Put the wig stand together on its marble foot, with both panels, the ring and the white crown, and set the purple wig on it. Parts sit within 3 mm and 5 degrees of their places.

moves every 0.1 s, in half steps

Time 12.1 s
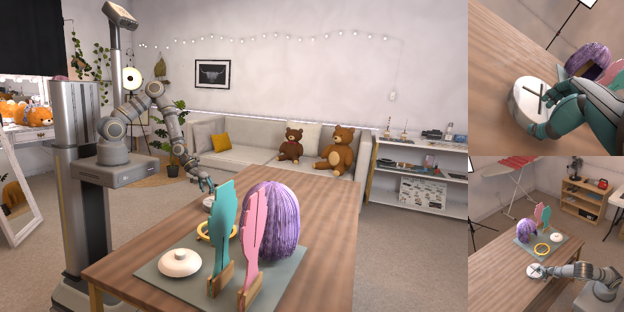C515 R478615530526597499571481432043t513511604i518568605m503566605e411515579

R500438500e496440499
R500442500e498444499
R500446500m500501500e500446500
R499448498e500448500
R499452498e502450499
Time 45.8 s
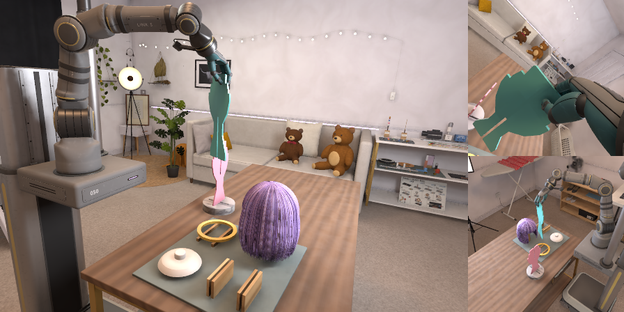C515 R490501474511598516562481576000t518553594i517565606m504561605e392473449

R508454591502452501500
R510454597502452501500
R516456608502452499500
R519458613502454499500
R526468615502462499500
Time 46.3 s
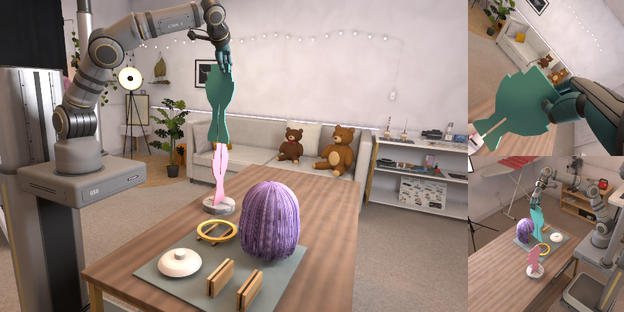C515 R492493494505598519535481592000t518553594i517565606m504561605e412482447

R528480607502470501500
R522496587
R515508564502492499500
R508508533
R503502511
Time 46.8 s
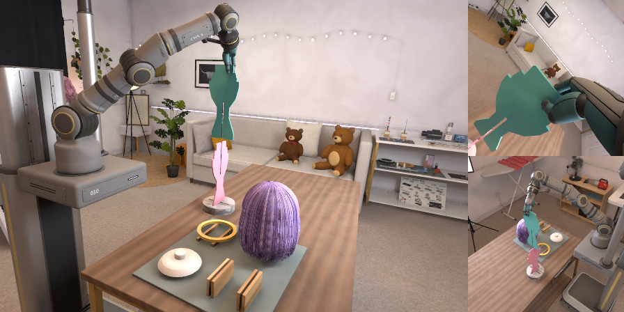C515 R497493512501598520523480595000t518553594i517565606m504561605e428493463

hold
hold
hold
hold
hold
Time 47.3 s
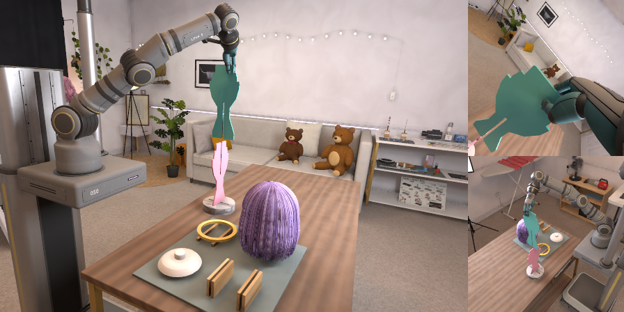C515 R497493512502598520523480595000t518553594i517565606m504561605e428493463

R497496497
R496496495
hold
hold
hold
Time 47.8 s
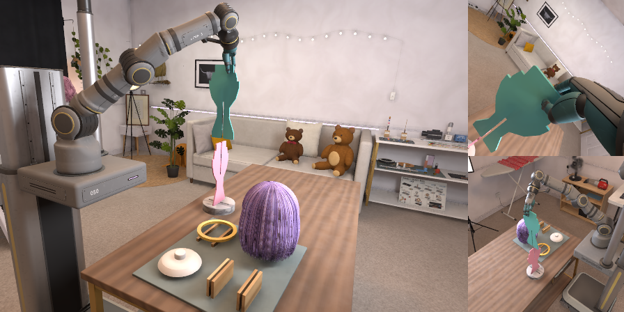C515 R496492512502598520523480595000t518553594i517565606m504561605e427492462

hold
R497508497501500502500
R497518497499498502500
R497534497
R498546499
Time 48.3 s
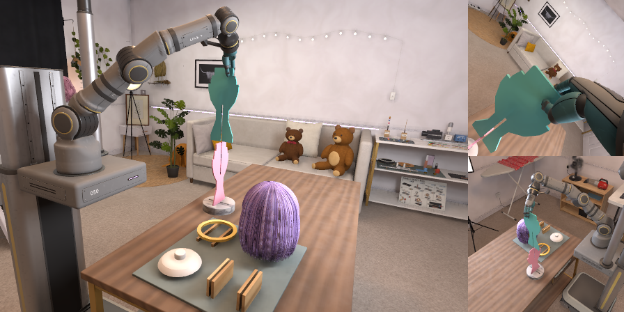C515 R496496512501598519522481596000t518553594i517565606m504561605e426491460

R498564499
R497580497
R497594497
R498598499
R499598498
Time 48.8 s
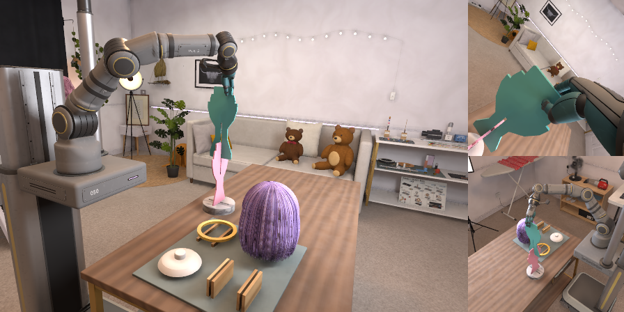C515 R496515512500598519522481596000t518553594i517565606m504561605e421487450

R499592498
R499574498e505512475
R498554499e505510482
R498528499
hold
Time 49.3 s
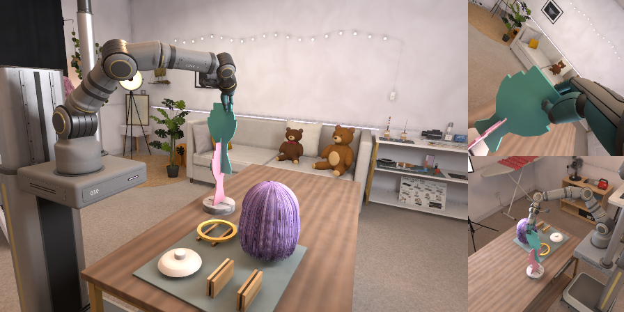C515 R496529512500598519522481596000t518553594i517565606m504561605e421489446

hold
hold
hold
hold
R501506496501500502500
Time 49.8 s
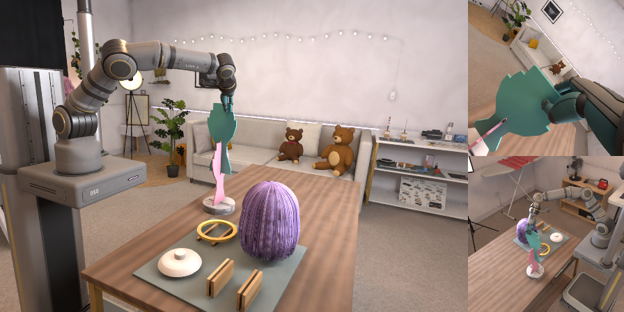C515 R496529512501598519522481596000t518553594i517565606m504561605e421489446

R503514495
R503526495
R501534496502500501500
R499550498
R498566499
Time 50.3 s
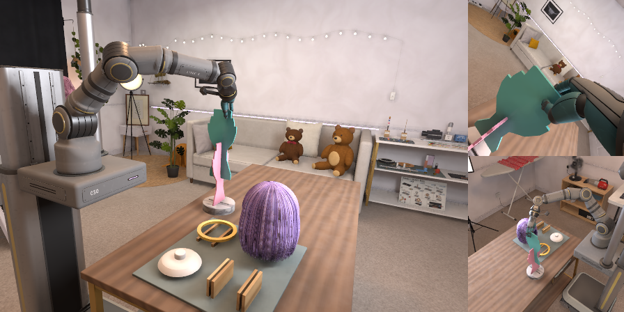C515 R496535511499598520522481596000t518553594i517565606m504561605e422491444

R498580501500500500500
R496584501
R498584501
R498578501
R498566499
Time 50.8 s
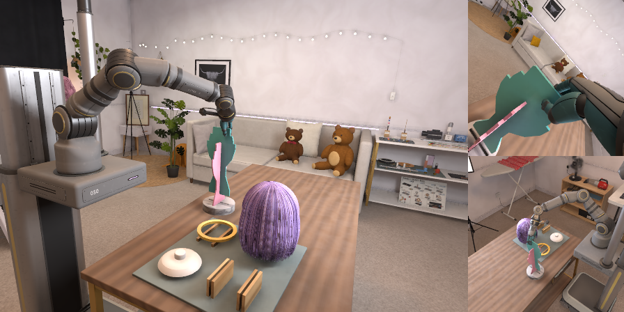C515 R496554512499598520522481596000t518553594i517565606m504561605e425495442

R498552499
R498532499
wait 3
R499496498500500500500
hold
hold
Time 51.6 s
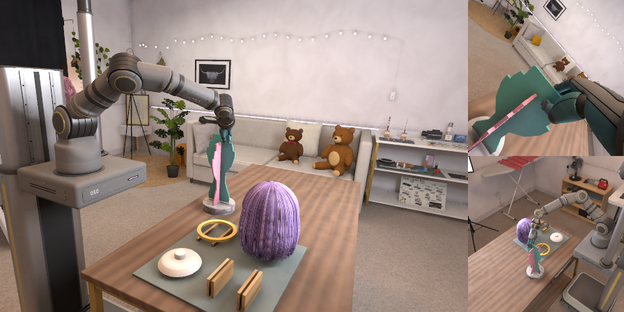C515 R496560512499598520522481596000t518553594i517565606m504561605e427498441

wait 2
R500500500
R500504500
R499506498
R499506498
R499504498500498500500
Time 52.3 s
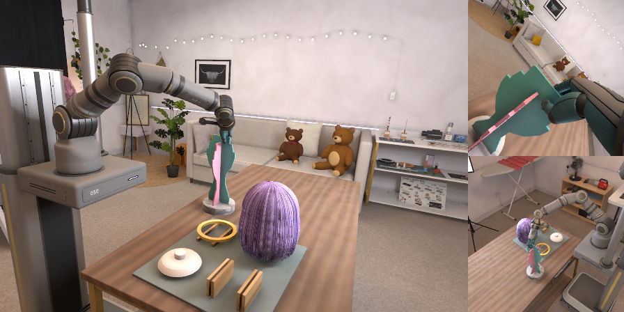C515 R496561512500598520522481596000t518553594i517565606m504561605e427498441

R500504500500496500500
R502502499
R501502498
R499502496500504500500
R496502495500510500500
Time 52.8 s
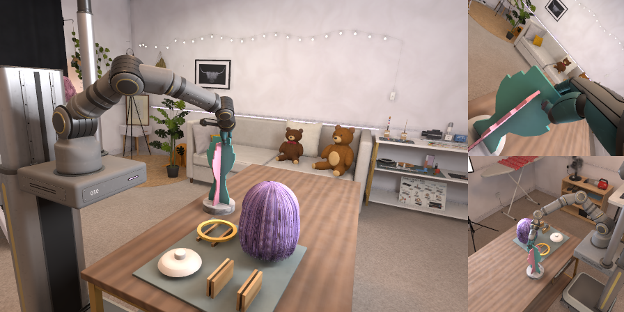C515 R496562512499598519521481596000t518553594i517565606m504561605e428499441

R497502497500510500500
R497502497
R500506500500498500500
R500510500500494500500
R500514500
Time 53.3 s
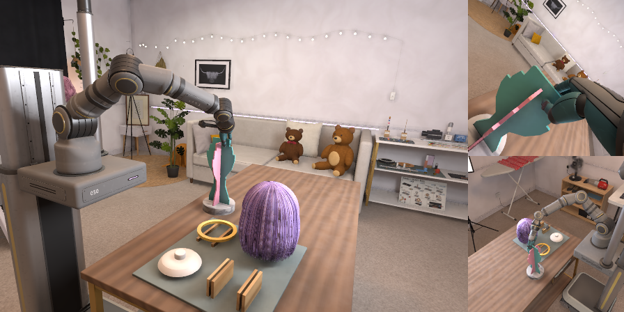C515 R496564512500598519523481596000t518553594i517565606m504561605e428499441

R499518498
R499518498
R499516498
hold
hold
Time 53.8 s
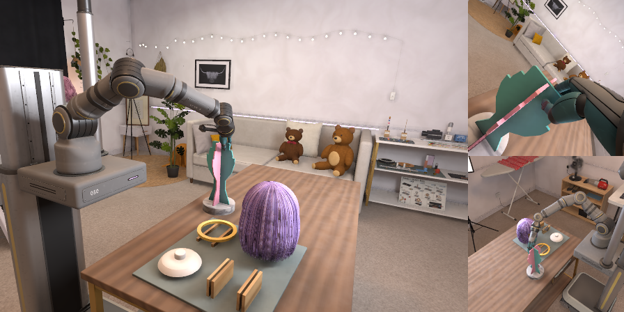C515 R496567512500598519522481596000t518553594i517565606m504561605e429501440

hold
hold
R499498498t496485508i500509500m500506500
Rt497486507
Rt497485507i499509500m501507500
Rt498487504i500505499m500507500
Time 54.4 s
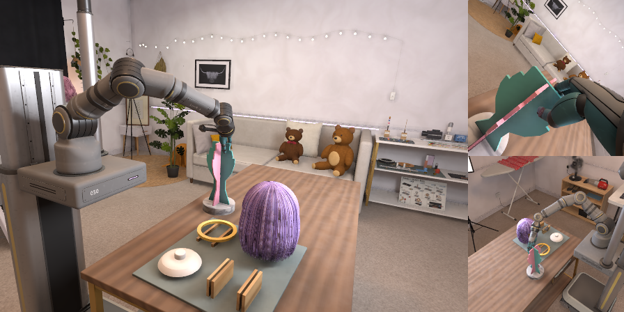C515 R496567512500598519522481596017t515541601i517573606m504567605e429501440

Rt497488503i500501500m500507500
Rt497489502i501499500
Rt497491501m500502500
hold
hold
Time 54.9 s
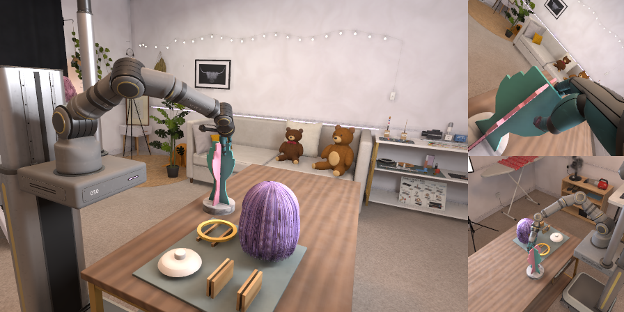C515 R496567512500598519522481596035t511526604i518573606m504573605e429501440

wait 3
R499500498
hold
hold
R499482498t502488501i500492500m499492500
R499464498
R499444498m500494500
R497438497
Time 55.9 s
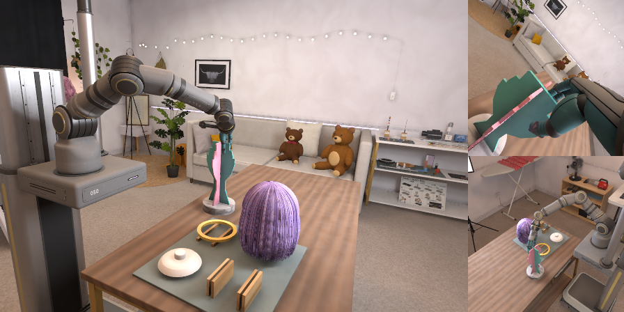C515 R496563512500598519522481596039t512515605i518566606m503566605e428499441

R495440489
R491452476
R487470450500502500500
R480490425500504500500
R476518405500508500500
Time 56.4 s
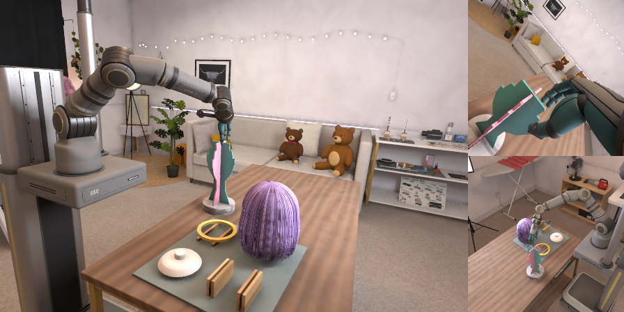C515 R494554505500598519523481595040t512513605i518566606m504566605e422494438

R475544395500510500500
R477566394499512498500
R478580400498514499500
R482588405498516499500
R483594409498516499500
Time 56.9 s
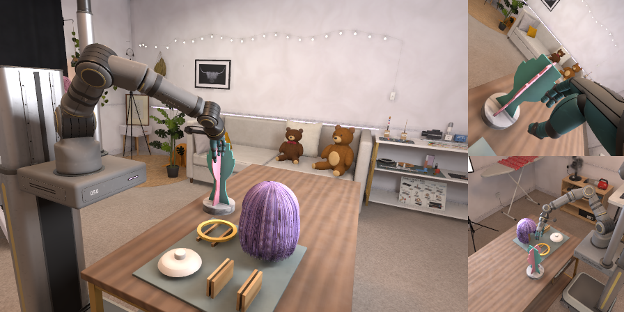C515 R490565486503598519531482593040t512513605i518566606m504566605e415495426

R485596408499516498500
R483596409498516499500
R484594411498516499500
R484596413498516499500
R485596415499514498500
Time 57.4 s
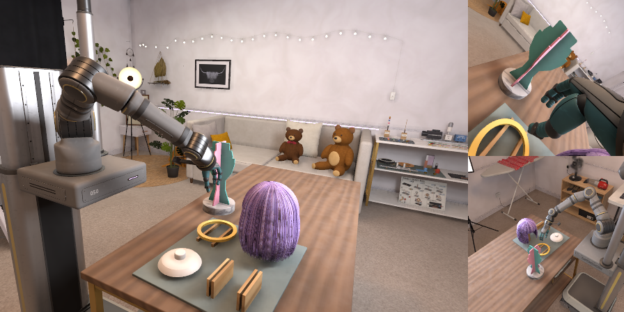C515 R486588465506598517542482589040t512513605i518566606m504566605e411505415

R487596414499514498500
R487596422498512499500
R488594433498510499500
R491578455
R495558470
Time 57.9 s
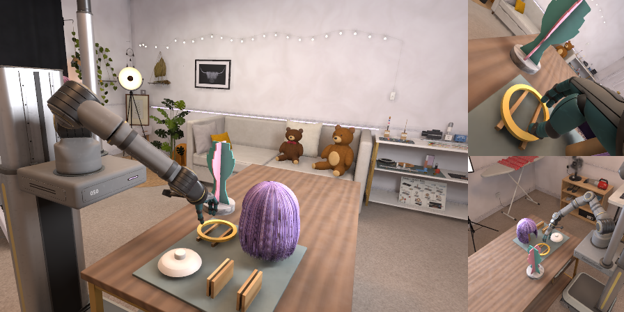C515 R484609449509598516549482585040t512513605i518566606m504566605e409518407

R498532486
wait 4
R500500500
hold
R501500502
hold
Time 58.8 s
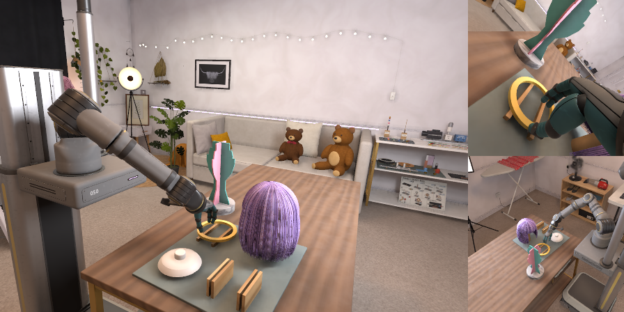C515 R483613447509598515549482585040t512513605i518566606m504566605e409521406

hold
R500500500
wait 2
R499514498t500505500i500495500m500495500
R499530498
R499548498m500495500
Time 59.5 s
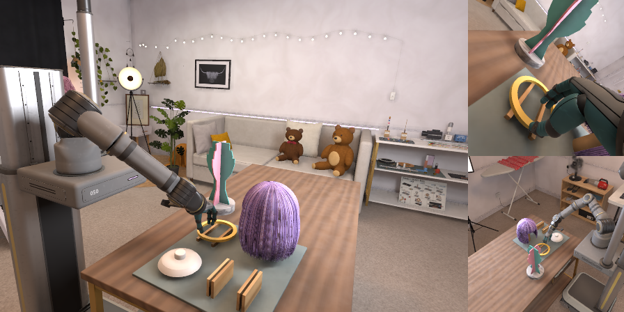C515 R483615447509598515549482585033t513516605i518562606m504562605e410523406

R499554498t500506499i500496499m500498500
R499550498t500501500i500499500
R499540498
hold
R500510500
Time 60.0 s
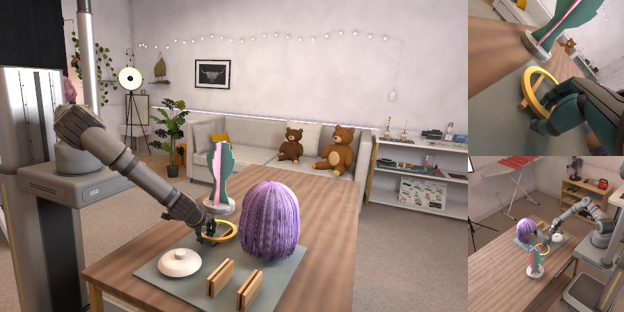C515 R483624447509598515549482585029t513519605i518560606m504560605e411531406

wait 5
R499498498
hold
hold
R500498500t501509500i501495500m499495501
hold
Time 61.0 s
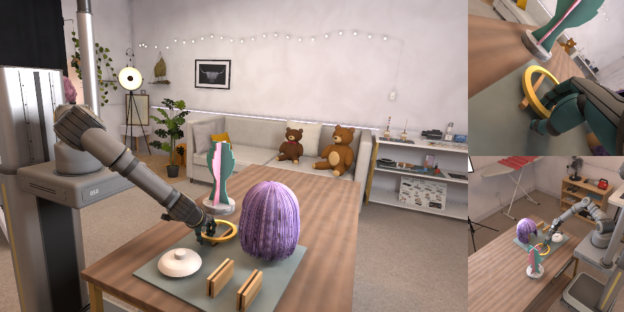C515 R483625447509598515549482585027t513520605i518559606m503560605e411531406

Rt501509500i501495500m500495501
Rt501509500i500495501m500495501
Ri500495500m500494500
Ri499495500m500493499
Rt500506499i499495500m500493499
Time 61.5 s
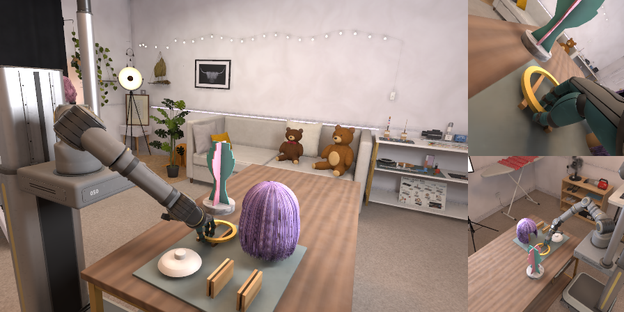C515 R483625447509598515549482585011t514530606i518553606m503553607e411531406

Rt499507498m501492498
Rt498507498i500495499
Ri500492498
Rt497507498
Rt497508497
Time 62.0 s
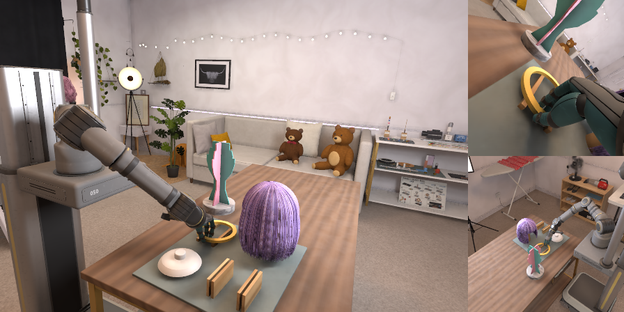C515 R483625447509598515549482585009t513528606i518550607m504550607e411531406

hold
R500498500
R500486500
R500470500
R500458500
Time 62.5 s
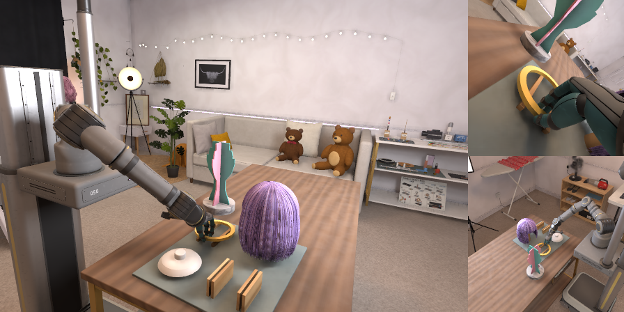C515 R483623447509598515549483585010t511527605i518549607m504550607e411529406

R500458500
R499472498
hold
R500496500
hold
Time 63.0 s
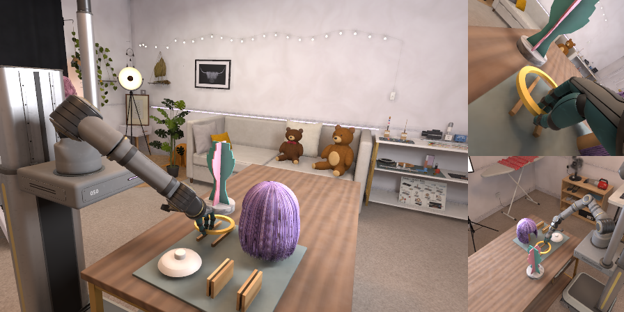C515 R483617447509598515550483585010t511527605i518549607m504550607e410525406

R500498500
R500496500
R500482500
R499462504
R502434512500496500500
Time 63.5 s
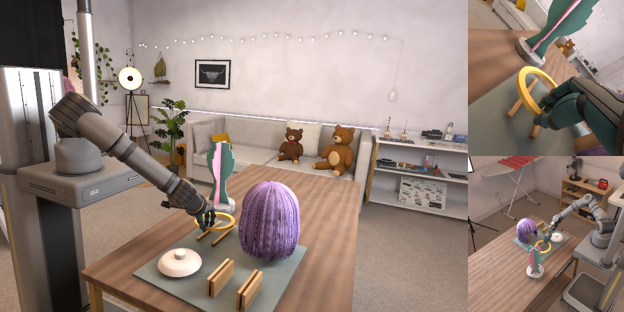C515 R483614448509598515549483585010t511527605i518549607m504550607e410523406

R501410523500490500500
R503392532502484501500
R502384541502478501500
R502380548502474501500
R502380548502470501500
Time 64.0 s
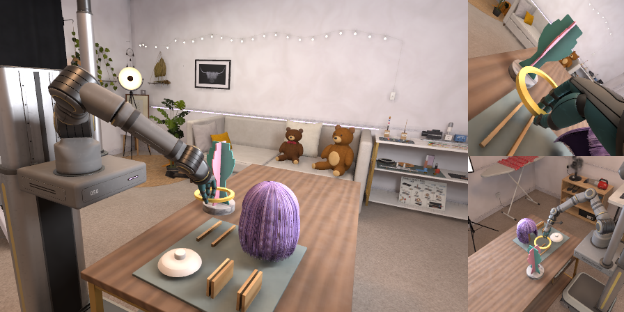C515 R484590455506598517537482591010t511527605i518549607m504550607e408509411

R502380549503468503500
R504380547503466503500
R504380549503466503500
R507382550502466501500
R511388557502466501500
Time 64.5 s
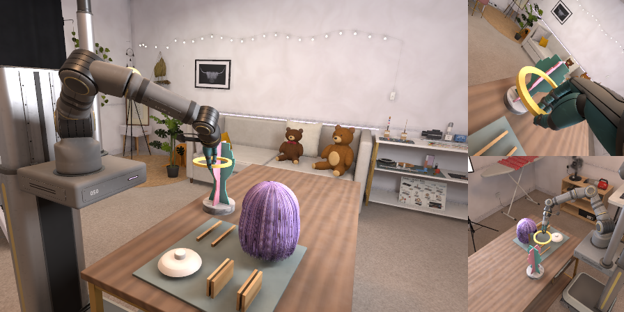C515 R485565466500598519514481597010t511527605i518549607m504550607e410499418

R514396569504466501500
R523410583505466503500
R529428598503468503500
R535454609502472501500
R538478614502476501500
